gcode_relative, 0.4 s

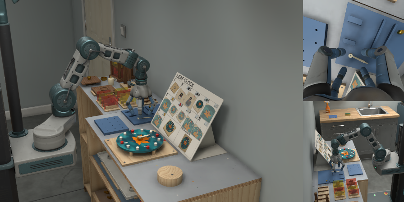R 559 131 38, -1 1 -100, 89 -45 -2, 68, tips 0 -43 158, 43 0 158, 0 43 158, -43 0 157. Base. Camera -140 -1639 871, 37 85 -38, 92 -39 0

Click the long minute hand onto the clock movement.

G91 G1 X16.2 Y-3.0 Z-0.2 A0.5 B0.8 C14.2 S68.1
